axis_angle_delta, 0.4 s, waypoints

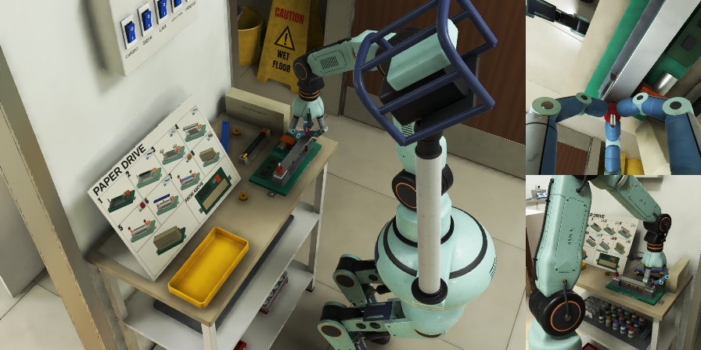R 327 -165 68, 0 0 -100, 98 -18 0, 13, tips 0 -16 131, 12 6 132, -13 7 132. Base. Camera -7 1120 1272, 24 -65 -72, -94 -34 0

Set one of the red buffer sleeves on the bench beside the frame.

position: 0.1 0.6 4.5; rotation: -0.02 -0.06 -1.00 1.5; gripper: 0.0; thumb: 0.0 0.4 -0.2; index: -0.7 -0.3 -0.4; middle: 0.7 -0.3 -0.4
